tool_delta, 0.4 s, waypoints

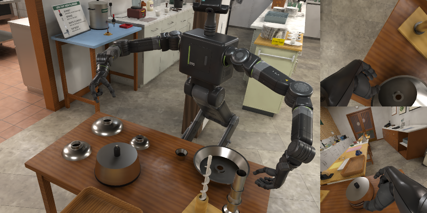R -228 581 1065, 51 65 -56, -74 0 -67, 49, tips 15 3 125, 15 91 125, 7 44 74, -10 40 66, -21 39 59. L 442 782 790, -61 55 58, -32 -83 45, 22, tips 15 -28 125, 21 -65 125, 4 -65 125, -12 -66 122, -28 -68 109. Base. Camera 856, 2 50 86, 100 -5 0

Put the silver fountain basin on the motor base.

R500500500500500500499t500501500i500500500m500500501r500500500l499500500 L498506542499500500499t500500500i500500499m500500500r500500500l500500500 B500500500
